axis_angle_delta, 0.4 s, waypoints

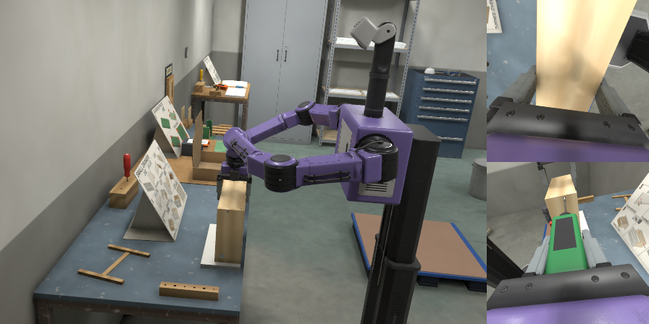R 504 -302 205, 0 97 -23, 100 0 0, 46. L 492 3 209, 0 0 -100, -100 0 0, 90. Base. Camera 435 1530 878, 2 -94 -33, -100 -4 7

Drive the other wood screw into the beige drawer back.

right position: -0.1 0.1 0.1; rotation: 0.65 -0.68 0.32 0.1; gripper: 3.6
left position: -0.1 0.0 0.4; rotation: -0.26 -0.32 0.91 0.1; gripper: 7.9
base: 0.0 0.0 0.0
